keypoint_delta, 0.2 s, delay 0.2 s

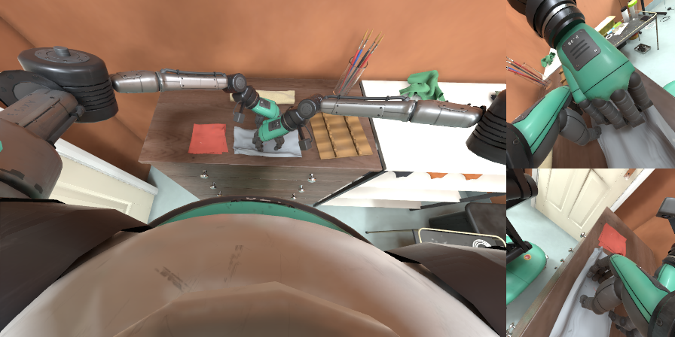R 55 543 305, 5 100 0, -100 5 3, 38, tips 15 20 124, 21 73 125, 4 73 125, -13 74 122, -28 75 109. L 56 544 389, 5 100 -1, -100 5 3, 38, tips 15 -21 124, 21 -73 125, 4 -73 126, -13 -74 122, -28 -76 109. Base. Head 6 66. Camera 720, 0 92 38, 100 0 0

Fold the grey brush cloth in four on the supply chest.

R500505499504500501495500501t500500500i500500500m500500500r500500500l500500500 L500505500496500500505499500t500500500i500500500m500500500r500500500l500500500 B500500500
